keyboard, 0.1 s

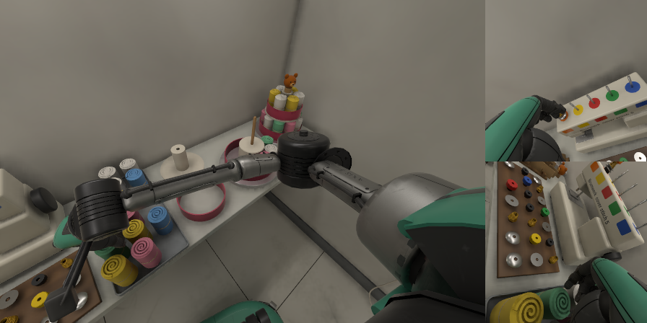R -275 419 147, 1 98 20, -100 1 0, 32, tips 15 14 124, 15 79 125, 6 43 74, -10 40 66, -21 39 59. L -502 172 17, 0 100 1, 81 1 -58, 96, tips 15 12 123, 21 -106 124, 4 -106 125, -13 -107 122, -28 -104 102. Base. Head -24 39. Camera 512, 4 72 70, 100 -5 0

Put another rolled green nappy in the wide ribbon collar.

R> f1 x6 thumb 0 1 0 index 0 -2 0 middle 0 0 3 ring 0 0 3 little 0 0 3
